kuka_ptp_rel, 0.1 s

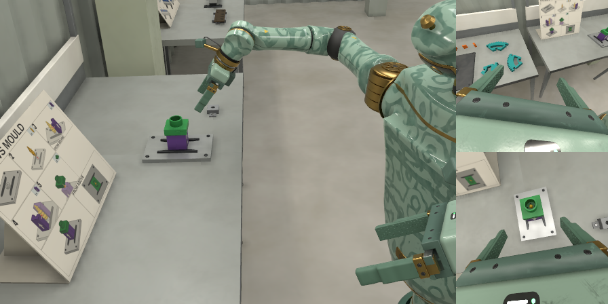R joints 105 100 -86 103 -123 79 -2, 454 -605 1031, 55 -17 -82, -29 -96 0, 110. L joints 21 79 33 141 -105 82 -16, 402 267 1192, 71 -50 -50, -65 -73 -20, 110. Torso joints 277. Base. Camera 704 713 1664, -20 -83 -52, -96 26 -5

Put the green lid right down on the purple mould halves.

END
